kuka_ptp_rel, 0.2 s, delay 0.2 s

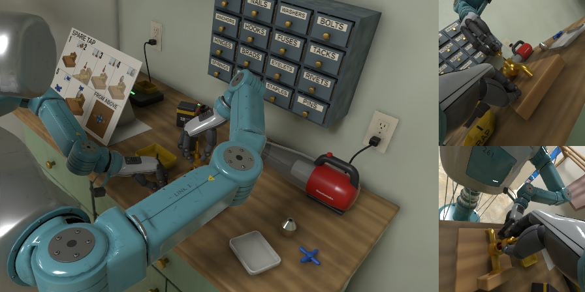R joints 98 11 -76 48 120 -103 -89, 520 -65 163, 0 0 -100, -69 73 1, 16, tips 15 32 124, 23 61 125, 6 64 126. L joints 91 33 -112 129 -1 -66 97, 462 8 49, 42 -24 -87, -75 45 -48, 0, tips 16 -48 121, 25 -51 126, 6 -51 125. Torso joints 305. Base. Camera -94 -546 713, 69 47 -55, 61 -78 11

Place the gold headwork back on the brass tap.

R: PTP_REL {A1 -0.13, A2 0.27, A3 0.00, A4 0.51, A5 -0.01, A6 0.18, A7 0.15}
R: GRIP(1.2)
L: PTP_REL {A1 -0.03, A2 -0.02, A3 -0.01, A4 0.05, A5 -0.04, A6 -0.08, A7 0.00}
